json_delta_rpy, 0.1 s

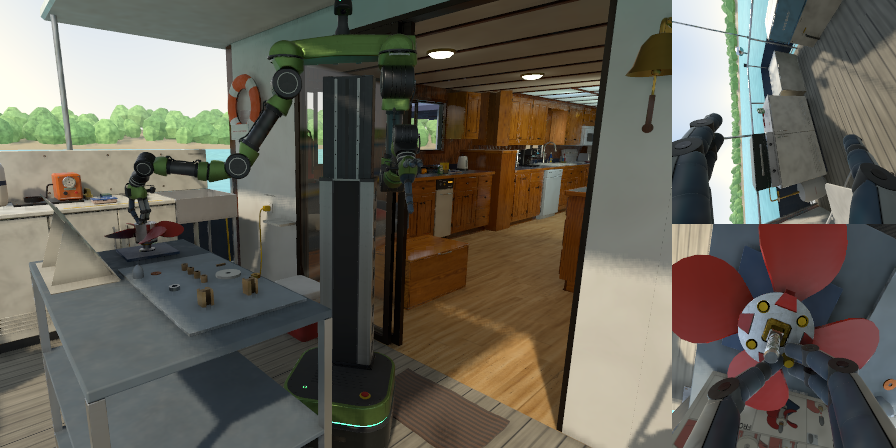R 307 -772 147, -1 3 -100, 20 98 2, 1, tips 0 -8 146, 12 9 147, -12 10 147. L 495 312 332, 91 20 -37, -36 -8 -93, 126, tips 0 75 145, 12 -74 147, -12 -74 147. Base. Camera 1697 361 456, -96 -22 -20, -23 97 0

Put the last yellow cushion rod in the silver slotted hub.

{"right": {"grip": 0.09, "thumb": {"thumb_x": 0.0, "thumb_y": -4.6, "thumb_z": 0.5}, "index": {"index_x": 0.0, "index_y": 3.2, "index_z": 0.4}, "middle": {"middle_x": 0.0, "middle_y": 3.6, "middle_z": 0.5}}}
